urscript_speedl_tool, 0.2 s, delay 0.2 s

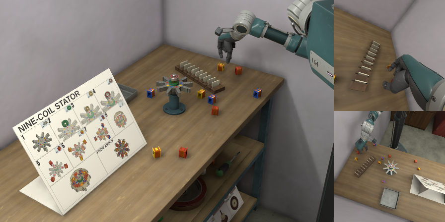R 231 936 1806, 0 100 0, -41 0 91, 21, tips 15 22 124, 15 72 126, 7 43 74, -10 40 66, -21 39 60. Base. Camera 1858, -1 55 83, 100 1 0

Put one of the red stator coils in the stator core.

speedl(in_tool([-0.171, 0.083, 0.093, 0.02, -0.03, 0.37]), a=5)
rq_move(200)
set_thumb([0.000, 0.000, 0.000])
set_index([0.000, 0.000, 0.000])
set_middle([0.000, 0.000, 0.000])
set_ring([0.000, 0.000, 0.000])
set_little([0.000, 0.000, 0.000])
set_base([0.000, 0.000, 0.00])
